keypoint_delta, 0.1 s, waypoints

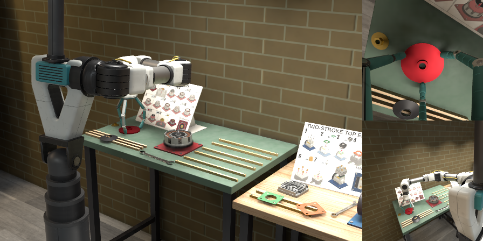R -241 812 2276, 0 100 0, 72 0 -70, 87, tips 0 -48 199, 43 25 199, -45 26 200. Camera 827, 0 32 95, 100 1 0

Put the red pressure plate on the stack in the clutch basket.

R500501500503500497496500503t500503500i496498500m503498500
